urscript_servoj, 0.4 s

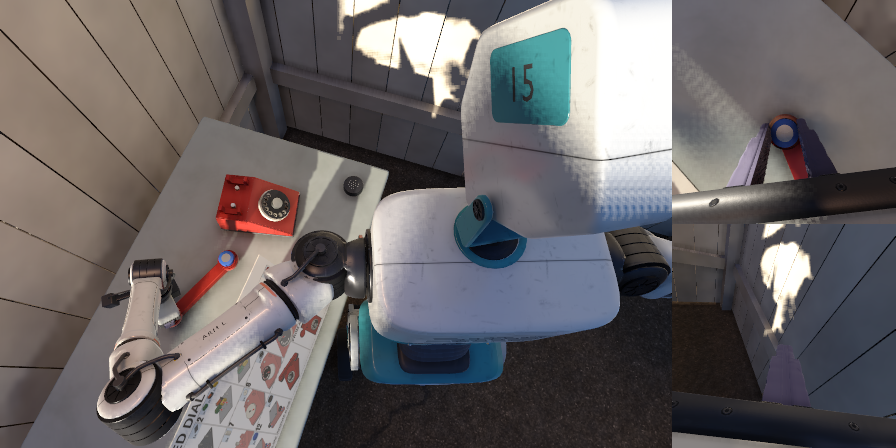R joints -20 68 7 88 129 -36 -90, 509 -454 115, 75 45 -49, 61 -75 25, 0. L joints 77 132 -115 112 -115 59 -67, 36 650 51, -16 25 -95, 84 54 0, 37. Torso joints 394. Base. Camera -117 214 1058, 36 0 -93, -2 -100 -1
servoj([-0.3503, 1.1823, 0.1185, 1.5403, 2.2452, -0.6227, -1.5661]) # right
rq_move(255) # right
servoj([1.3415, 2.3117, -2.0147, 1.9609, -2.0078, 1.0363, -1.1693]) # left
rq_move(180) # left
set_torso([0.394])
set_base([0.000, 0.000, 0.0000])

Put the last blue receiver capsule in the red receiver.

servoj([-0.3579, 1.1882, 0.1221, 1.5508, 2.2430, -0.6144, -1.5584]) # right
servoj([1.3510, 2.2940, -2.0482, 1.9359, -2.0149, 1.0102, -1.1648]) # left
rq_move(255) # left
